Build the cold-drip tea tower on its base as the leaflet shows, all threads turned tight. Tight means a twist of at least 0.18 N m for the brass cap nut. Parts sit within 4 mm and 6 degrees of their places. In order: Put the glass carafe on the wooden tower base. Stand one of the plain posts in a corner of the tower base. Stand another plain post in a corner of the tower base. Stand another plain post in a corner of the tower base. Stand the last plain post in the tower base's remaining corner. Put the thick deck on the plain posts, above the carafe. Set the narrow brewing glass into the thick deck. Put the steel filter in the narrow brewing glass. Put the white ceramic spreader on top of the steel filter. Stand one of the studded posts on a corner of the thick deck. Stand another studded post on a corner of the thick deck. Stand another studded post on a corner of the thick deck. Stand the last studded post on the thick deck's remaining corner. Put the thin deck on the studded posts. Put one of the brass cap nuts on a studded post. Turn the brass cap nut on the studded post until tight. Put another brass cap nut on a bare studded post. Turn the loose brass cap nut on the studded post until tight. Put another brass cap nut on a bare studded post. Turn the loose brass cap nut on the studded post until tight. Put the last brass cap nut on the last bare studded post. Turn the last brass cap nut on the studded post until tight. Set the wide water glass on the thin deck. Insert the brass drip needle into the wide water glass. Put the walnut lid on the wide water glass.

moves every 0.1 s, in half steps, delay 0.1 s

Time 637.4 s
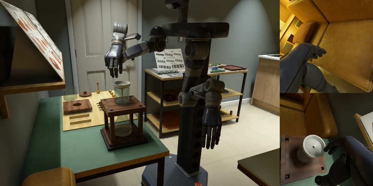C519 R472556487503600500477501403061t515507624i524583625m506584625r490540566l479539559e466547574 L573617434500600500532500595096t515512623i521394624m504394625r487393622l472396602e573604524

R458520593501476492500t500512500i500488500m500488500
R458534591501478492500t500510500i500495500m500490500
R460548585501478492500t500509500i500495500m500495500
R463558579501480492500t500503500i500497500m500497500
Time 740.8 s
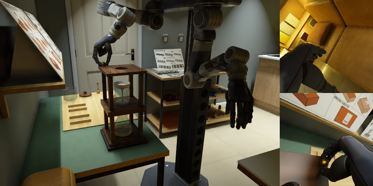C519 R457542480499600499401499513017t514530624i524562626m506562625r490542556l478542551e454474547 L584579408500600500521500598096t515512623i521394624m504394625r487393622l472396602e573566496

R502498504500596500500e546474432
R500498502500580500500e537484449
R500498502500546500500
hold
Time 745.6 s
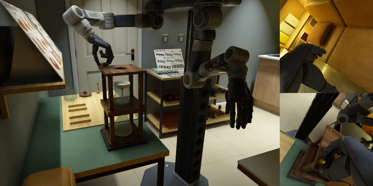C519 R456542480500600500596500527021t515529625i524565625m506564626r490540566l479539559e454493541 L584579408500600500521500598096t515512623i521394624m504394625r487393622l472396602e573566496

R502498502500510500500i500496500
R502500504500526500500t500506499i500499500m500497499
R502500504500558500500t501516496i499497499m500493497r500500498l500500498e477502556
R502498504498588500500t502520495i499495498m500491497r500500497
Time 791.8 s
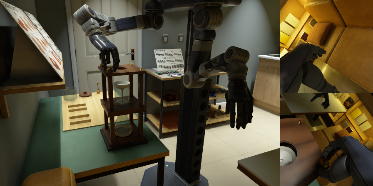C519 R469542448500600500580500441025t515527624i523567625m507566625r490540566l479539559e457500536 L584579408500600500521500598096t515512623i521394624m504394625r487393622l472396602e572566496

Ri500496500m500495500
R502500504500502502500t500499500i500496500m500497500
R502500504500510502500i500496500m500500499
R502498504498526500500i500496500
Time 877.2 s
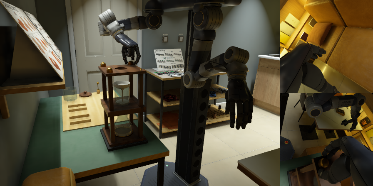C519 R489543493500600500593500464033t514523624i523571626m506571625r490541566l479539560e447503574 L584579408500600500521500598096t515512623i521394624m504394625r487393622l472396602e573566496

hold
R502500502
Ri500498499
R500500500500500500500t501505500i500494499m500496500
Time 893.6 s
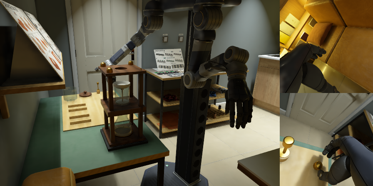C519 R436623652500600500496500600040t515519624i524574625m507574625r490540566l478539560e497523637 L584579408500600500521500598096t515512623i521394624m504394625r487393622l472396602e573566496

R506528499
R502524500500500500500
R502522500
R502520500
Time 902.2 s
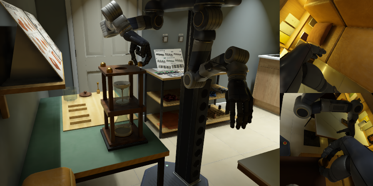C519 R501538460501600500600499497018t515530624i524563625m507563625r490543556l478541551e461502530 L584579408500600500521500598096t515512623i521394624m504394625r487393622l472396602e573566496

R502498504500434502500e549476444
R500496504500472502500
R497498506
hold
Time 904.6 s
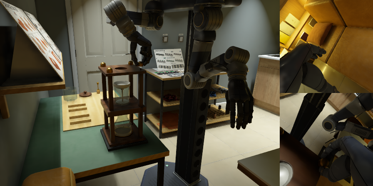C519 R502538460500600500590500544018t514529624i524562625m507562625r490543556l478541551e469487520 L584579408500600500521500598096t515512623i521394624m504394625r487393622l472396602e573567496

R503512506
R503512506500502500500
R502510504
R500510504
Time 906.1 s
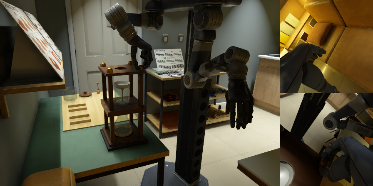C519 R502542461500600500590500544018t514529624i524562625m506562625r490543556l478541551e468492520 L584579408500600500521500598096t515512623i521394624m504394625r487393622l472396602e573566496

R502500504500530500500
R502498504498550500500
R504498504498574500500
R504500504500594500500e445500579
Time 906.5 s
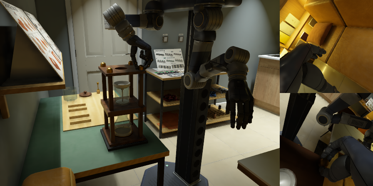C519 R502542460500600500598500522018t514529624i524562625m506562625r490543556l478541551e463493526 L584579407500600500521500598096t515512623i521394624m504394625r487393622l472396602e573567496

R502498504500604500500
R502498504498606500500e459474581
R502496502498598498500
R502496502498588498500e486436549
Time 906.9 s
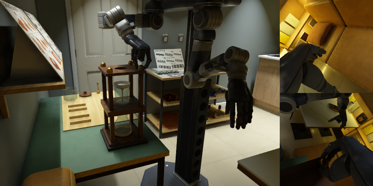C519 R502542461499600500586501449018t514529624i524562625m506562625r490543556l478541551e453491543 L584579408500600500521500598096t515512623i521394624m504394625r487393622l472396602e573566496

R502496500500580500500
R500496500500574500500
R500496500498568500500e527406494
R500496502500566500500e527430484
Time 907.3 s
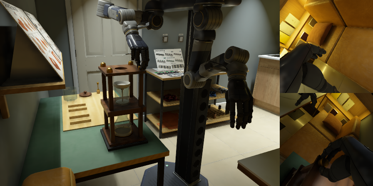C519 R502542460500600500540500408018t514529624i524562625m506562625r490543556l478541551e452475550 L584579408500600500521500598096t515512623i521394624m504394625r487393622l472396602e573566496

R502498502500568500500e514482479
R502498502500572500500e505526468
R500498504500578500500e504548456
R500498504500590500500
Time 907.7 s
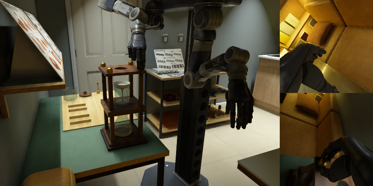C519 R502542460500600500490500401018t514529624i524562625m506562625r490543556l478541551e456469545 L584579408500600500521500598096t515512623i521394624m504394625r487393622l472396602e573566496

R502500504500600500500
R504500504502606502500
R504500504502608502500e568502412
R504500504502608500500e571502420
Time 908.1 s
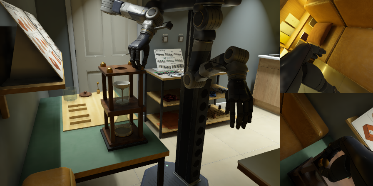C519 R502542461501600499426500432018t514529624i524562625m506562625r490543556l478541551e463474529 L584579408500600500521500598096t515512623i521394624m504394625r487393622l472396602e573566496

R502500504502608500500e572504430
R501502506504608500500e573494442
R501500506504608500500t504513497m501494498e576480453
R502500504502600500500e567482464
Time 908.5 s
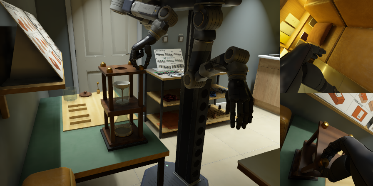C519 R502542461500600499400500507018t514529624i524562625m506562625r490543556l478541551e479473514 L584579408500600500521500598096t515512623i521394624m504394625r487393622l472396602e573566496

R500500502500588500500e548498474
R500500502500558498500
hold
R500500504
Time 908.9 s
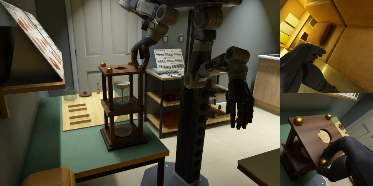C519 R502542460500600500424500565018t515529624i524562625m507562625r490543556l478541551e489472508 L584579408500600500521500598096t515512623i521394624m504394625r487393622l472396602e573566496

R500500504500500500500
Rt502512497i498494498m499496498
R502500502500498500500t501505499i499497499m500498499
R502500502500494500500t500499500i500501500m500501500
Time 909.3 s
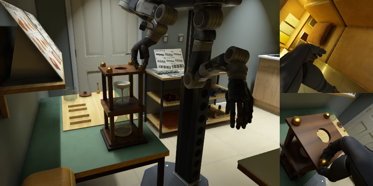C519 R502542460500600500425500566018t515529624i524562625m507562625r490543556l478541551e489472508 L584579408500600500521500598096t515512623i521394624m504394625r487393622l472396602e573566496

R502496504500488500500t500498500i501502500m501502500
R502492504498478500500t500497500i500503500m500503500
R501492506498450500500t500496500i500503500m500504500
R503496506500418500500t500496500i500505500m500506500r500498504l500499503
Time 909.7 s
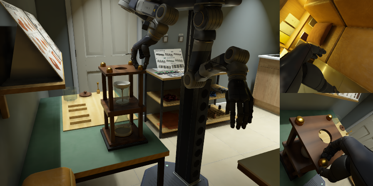C519 R502542460500600500419500558023t515527624i524565625m507565625r490543556l478541551e488471509 L584579408500600500521500598096t515512623i521394624m504394625r487393622l472396602e573566496

R501498506500402500500m500505500r500499503
R502496504500400500500i500503500r500498507l501498506
R502496504500400500500m499501500r500500504l501499504e437496551
R500498504500400500500i499501500r500500504l501500502e420522559
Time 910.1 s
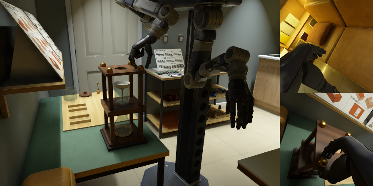C519 R502541461500600500400500493032t515523624i524570625m507571625r490541560l478540554e480464517 L584579408500600500521500598096t515512623i521394624m504394625r487393622l472396602e573566496

R498498502498400500500r500500502l500500502
R498498500498400500500r500500502
R500498502500400500500
R502500502500400498500r500499501l501500501e445516581
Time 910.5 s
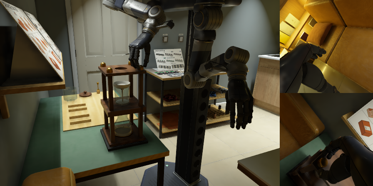C519 R502541460500600500441500419033t515523624i523571625m506571625r490541564l478539558e461469536 L584579408500600500521500598096t515512623i521394624m504394625r487393622l472396602e573566496

R502500502498408498500r500499501l501500501
R502500502498420500500
R502502502500428498500r500500501e477532538
R500502502500430498500
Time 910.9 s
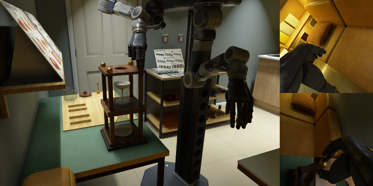C519 R503541461499600500498500400033t515523624i523571625m506571625r490540565l479539559e454472546 L584579408500600500521500598096t515512623i521394624m504394625r487393622l472396602e573566496

R500500502498430498500
R502500502498430500500e486588505
R500502504500422502500e497618486
R500504504500414500500e513612465
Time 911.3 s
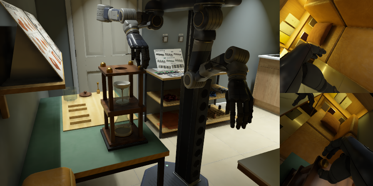C519 R503541461500600500549500413033t515523624i523571625m506571625r490540566l479539559e450485550 L584579408500600500521500598096t515512623i521394624m504394625r487393622l472396602e573566496

R500504504500406500500
R500504502500402502500
R500502500500406502500
R502502500500414500500e543488425
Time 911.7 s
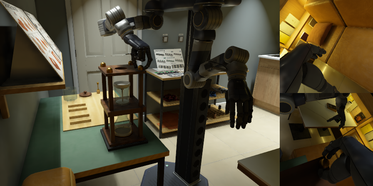C519 R502542461500600500593500464033t515523624i523571625m506571625r490540566l479539559e455502540 L584579408500600500521500598096t515512623i521394624m504394625r487393622l472396602e573566496

R502500502500444500500
hold
hold
R499500506500500502500
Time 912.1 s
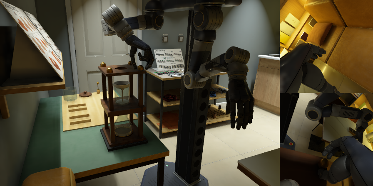C519 R502542460501600500600499505033t515523624i523571625m506571625r490540566l479539559e461501530 L584579407500600500521500598096t515512623i521394624m504394625r487393622l472396602e573566496

R500500504t500502500i500498500m500497500
R500500500500500502500t500505500i500495500m500495500
Rm500495500
R500498502500500502500t500504500i500495500m500495500
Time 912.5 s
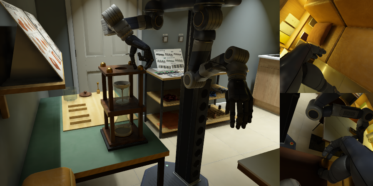C519 R502542461500600500600500506028t515525624i523569625m506568625r490540566l479539559e461500529 L584579408500600500521500598096t515512623i521394624m504394625r487393622l472396602e573566496

Rt500504500i500495500m500495500
Rt500504500i500495500m500498500
Rt500502499i500499499m500498499
R500500504500510500500t501511497i499496498m500495497r500500498l500500499
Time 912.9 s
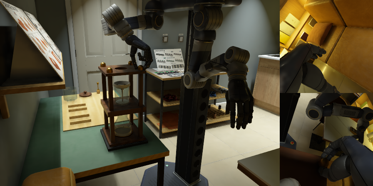C519 R502542461499600500600501506021t515528625i524564626m506564626r490540566l479539559e461500529 L584579408500600500521500598096t515512623i521394624m504394625r487393622l472396602e573566496

R500500502500522500500t502519494i499492497m500491496r500500497l500500497
R502498504498552500500t502519494i499491497m500491496l501500497
R502496504498584500500m500491496r500500497e460504569
R502496504498596500500i498491498r500500497l501501498
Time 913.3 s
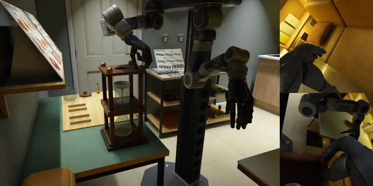C519 R502543460499600500599501485018t515530624i524563625m506564625r490540563l479539557e458502534 L584579407500600500521500598096t515512623i521394624m504394625r487393622l472396602e573566496

R504496502498596500500t502520493i498490497m499489496l500500498e468474563
R504494500498592500500t503521493r500500497l500500498
R502494500498584500500l500500498
R500496500498578498500r500501497l500501498
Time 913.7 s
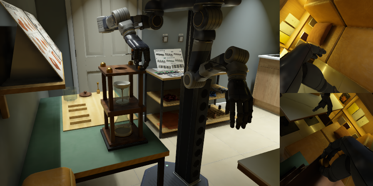C519 R502542460498600500558501419017t514530624i524563625m506563625r490540560l479539554e450494549 L584579408500600500521500598096t515512623i521394624m504394625r487393622l472396602e573566496

R500496500498578498500e500464500
R500494500500580500500
R500494500500584500500i498490497r500501498l500501499
R502496502498590500500
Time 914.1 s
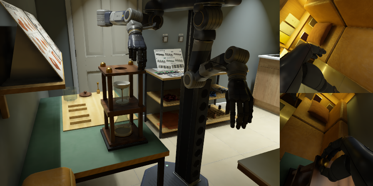C519 R502542460499600500510501401017t515530624i524563625m506563625r490541558l478540553e451488548 L584579408500600500521500598096t515512623i521394624m504394625r487393622l472396602e573566496

R502496504498594500500e534476433
R502496504500600500500r500501499l500501499
R502498504500604500500e558490411
R502498504500606502500
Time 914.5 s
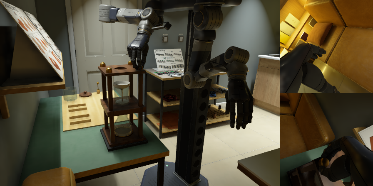C519 R502542460500600500443500418017t515531624i523563625m506563625r490542556l478542551e458484534 L584579408500600500521500598096t515512623i521394624m504394625r487393622l472396602e573566496

R502498504502604502500e569490422
R500500504502596500500e568466438
R498498504500580500500e560450457
R500498504500546500500
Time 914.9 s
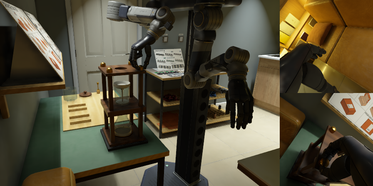C519 R502542460500600500402500480017t515530624i523563625m506563625r490543556l478542551e472481518 L584579407500600500521500598096t515512623i521394624m504394625r487393622l472396602e573566496

R500498504
hold
hold
hold
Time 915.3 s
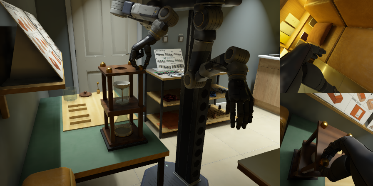C519 R502542460500600500400500500017t515530624i523563625m506563625r490543556l478542551e476477515 L584579408500600500521500598096t515512623i521394624m504394625r487393622l472396602e573566496

hold
hold
R500496504
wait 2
Rt504520493m500490496
R500498504500498502500t502510497i499495498m500495498e504488500
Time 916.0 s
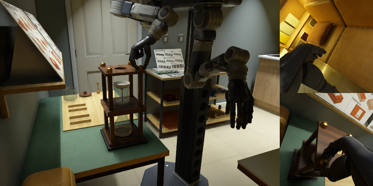C519 R502542460500600500400500500017t515530624i523563625m506563625r490543556l478542551e476477515 L584579408500600500521500598096t515512623i521394624m504394625r487393622l472396602e573566496

R500496504500494502500t499500500i500501500m500501500e504478502
R502492504500486500500t500499500i500502500m500502500e499468510
R501490506500474500500t500498500i500503500m500503500e490472517
R501492506500442500500t500497500i500504500m500503500
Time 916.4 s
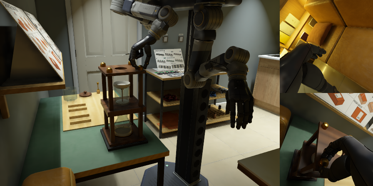C519 R502542460499600500400499494021t515528624i523564625m506565625r490543556l478542551e477473516 L584579407500600500521500598096t515512623i521394624m504394625r487393622l472396602e573566496

R502494504500412498500t500495500i500505500m500505500r500499502l500499502
R500494504500398500500r500499504l500499503
R500496504500396500500r500497505l501498505e435498581
R502498502500396500500i500501500r500499506l501499503
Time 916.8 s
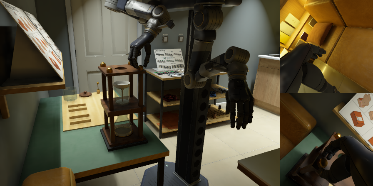C519 R502541460499600500420499440030t515524624i523570625m506569625r490542558l478541553e466470527 L584579408500600500521500598096t515512623i521394624m504394625r487393622l472396602e573566496

R502500500500398498500l501498503e446516584
R502500500500408498500r500501503l501498503
R504500502498420498500r500500502e467526557
R502500502498426498500r500500502l500500502
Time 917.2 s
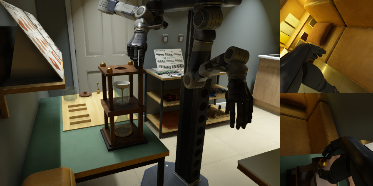C519 R502541460499600501483501401032t515523624i523570625m506570625r490541564l479539557e455473544 L584579408500600500521500598096t515512623i521394624m504394625r487393622l472396602e573566496

R502500502500428500500
R502500502500428500500
R502500502500424500500e490592499
R500502502500418500500e502622482
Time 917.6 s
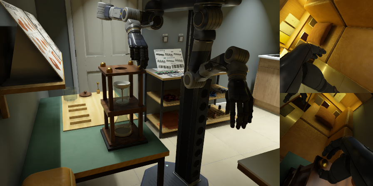C519 R502541461499600500538501407032t515523624i523571625m506570625r490541566l479539559e451482550 L584579408500600500521500598096t515512623i521394624m504394625r487393622l472396602e573566496

R500504504500414500500
R498504504500406500500
R500502502500400500500
R502504502502404500500
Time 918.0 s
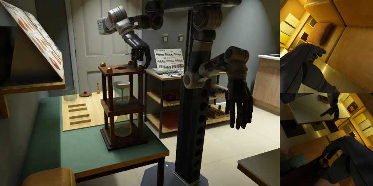C519 R501541461499600500586500450032t515523624i523571625m506570625r490541566l479539559e453501543 L584579408500600500521500598096t515512623i521394624m504394625r487393622l472396602e573566496

R502502502500414502500e543482425
R502500502500446502500
hold
hold
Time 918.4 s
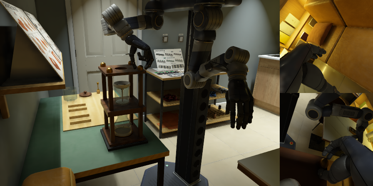C519 R502542460500600500600500507032t515523624i523571625m506570625r490541566l479539559e461500529 L584579407500600500521500598096t515512623i521394624m504394625r487393622l472396602e573566496

hold
hold
hold
R502500500
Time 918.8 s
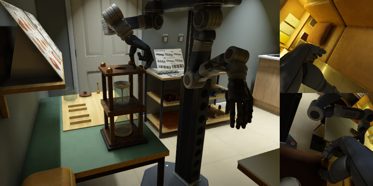C519 R501542461499600500600501508032t515523624i523571625m506570625r490541566l479539559e461500529 L584579408500600500521500598096t515512623i521394624m504394625r487393622l472396602e573566496

R500500500
hold
hold
hold
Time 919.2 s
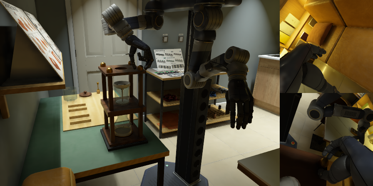C519 R501542460499600500600501508032t515523624i523571625m506570625r490541566l479539559e462500528 L584579408500600500521500598096t515512623i521394624m504394625r487393622l472396602e573566496

R502500504t500505500i500495500m500495500
R504500504
R502498504498500498500t500505500i500495500m500495500
Rt500504500i500495500m500495500
R502498504500500500500t500499500i500495500m501495500
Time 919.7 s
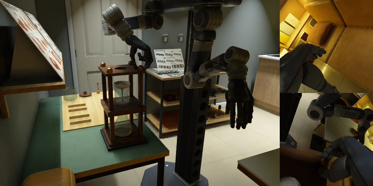C519 R502542460500600500600500508023t515527624i524566625m506565625r490541566l479539559e461500529 L584579408500600500521500598096t515512623i521394624m504394625r487393622l472396602e573566496

Ri500495500m501500500
R502500502500510500500t500507498i500498499m500498498
R500500502500526500500t501517496i499496498m499494497r500500498l500501498e484498525
R500498504500560500500t502522493i499493497m499491496r500500497l501500497
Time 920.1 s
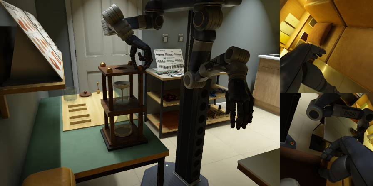C519 R502542460500600500600500505021t515527624i524562626m507563625r490541566l479539559e461500529 L584579408500600500521500598096t515512623i521394624m504394625r487393622l472396602e573566496

R502498504500588500500t502516496i499494498m500493498l501501497e457502575
R504496504498598500500i499493498r500500497l501501498
R506494503498598500500t503517495i498492498m500492497r500500497l500500498e468476567
R504496500498592498500t503520494i498491497m499490496l500500498
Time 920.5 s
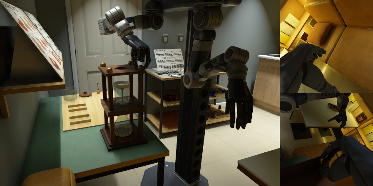C519 R501542460499600500586501449018t514530624i524562625m506563625r490541562l479540556e453500543 L584579408500600500521500598096t515512623i521394624m504394625r487393622l472396602e573566496

R502496500498582498500t504522493i498490497m499489496r500500497l500500498e487446531
R502494500500578500500l500501498
R502494500500576500500r500501497l500501498e502458496
R502496498500576500500i498489496m500490495
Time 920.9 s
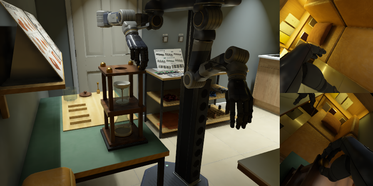C519 R502542460499600500531500405017t515530624i524562625m505562625r491541559l479540553e450487550 L584579408500600500521500598096t515512623i521394624m504394625r487393622l472396602e573566496

R502496500500578500500
R502496502500584500500r499501499l500501499
R502496502500592500500e534478433
R502496502500600500500
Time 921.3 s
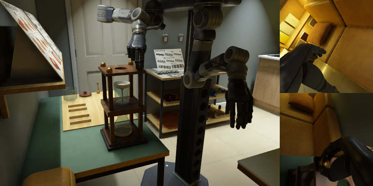C519 R502542460500600500479500402017t515530624i524562625m506562625r490542557l478541552e453483544 L584579408500600500521500598096t515512623i521394624m504394625r487393622l472396602e573566496

R502498504500604500500r500501499e556490413
R504498504500606500500
R502498504502604502500e567500420
R502500504504596502500e570474434
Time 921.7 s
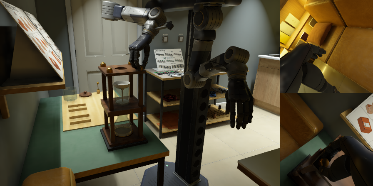C519 R502542460501600499417500444017t515530624i524562625m506562625r490543556l478542551e464482526 L584579408500600500521500598096t515512623i521394624m504394625r487393622l472396602e573566496

R502498502502580500500e565456452
R502498502502546500500
R500498504502516500500
hold
